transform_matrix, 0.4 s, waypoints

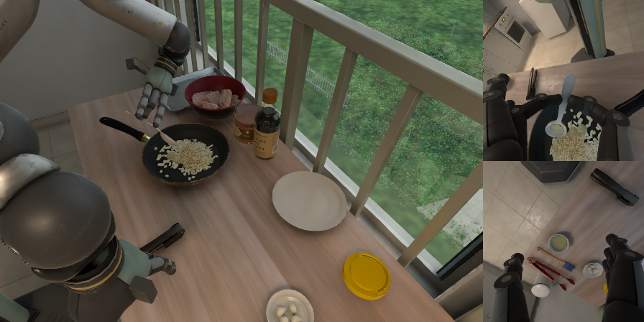R 556 68 224, 0 0 -100, 0 100 0, 126, tips 0 -75 145, 23 74 147, 0 74 147, -23 74 147. L 304 517 166, -18 -81 -55, -67 52 -53, 6, tips 0 15 129, 23 -87 140, 0 -9 131, -23 -87 140. Camera 734 -21 666, -18 67 -72, 96 27 1
right matrix: -1.000 -0.002 -0.002 0.556 -0.002 1.000 -0.003 0.068 0.002 -0.003 -1.000 0.224; gripper: 0.126; thumb: 0.000 -0.075 0.145; index: 0.023 0.074 0.147; middle: 0.000 0.074 0.147; ring: -0.023 0.074 0.147
left matrix: -0.718 -0.672 -0.184 0.304 -0.275 0.516 -0.812 0.517 0.640 -0.532 -0.555 0.166; gripper: 0.006; thumb: 0.000 0.015 0.129; index: 0.023 -0.087 0.140; middle: 0.000 -0.009 0.131; ring: -0.023 -0.087 0.140

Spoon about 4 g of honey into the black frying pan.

right matrix: -1.000 -0.002 -0.002 0.556 -0.002 1.000 -0.001 0.068 0.002 -0.001 -1.000 0.224
left matrix: -0.590 -0.799 -0.117 0.314 -0.260 0.325 -0.909 0.517 0.764 -0.506 -0.399 0.173; gripper: 0.000; thumb: 0.000 0.012 0.128; middle: 0.000 -0.005 0.129
